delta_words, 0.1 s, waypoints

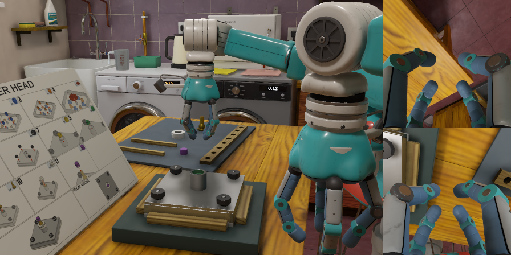R 16 258 873, -1 100 0, 72 1 69, 26, tips 0 -20 123, 19 0 123, 0 19 123, -19 0 123. L 145 238 403, -1 100 0, 98 1 -20, 38, tips 0 26 123, 26 0 123, 0 -26 123, -26 0 123. Base. Camera 383, 0 27 96, 100 1 0

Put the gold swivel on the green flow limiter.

R right 2 down 3 away 53 tipaway 0 open 2t500499500i502500501m500502501r499500501 L away 1 tipaway 0 open 1t500500500i500500500m500500500r500500499 B500500500
